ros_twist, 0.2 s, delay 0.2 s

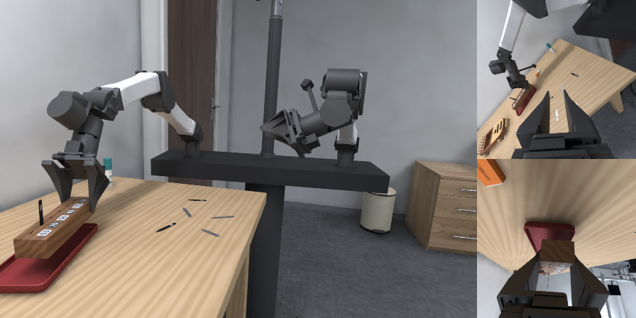R 671 -381 59, 62 12 -78, -18 98 1, 52. L 480 6 229, -19 -87 -46, -72 44 -54, 27. Camera 1253 27 315, -97 -11 -21, -12 99 4

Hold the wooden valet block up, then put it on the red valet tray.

right_twist: {linear: {x: 0.050, y: -0.011, z: -0.038}, angular: {x: 0.00, y: -0.06, z: -0.03}}
right_gripper: {position: 0.042}
left_twist: {linear: {x: 0.000, y: 0.000, z: 0.000}, angular: {x: 0.00, y: 0.00, z: 0.00}}
left_gripper: {position: 0.027}
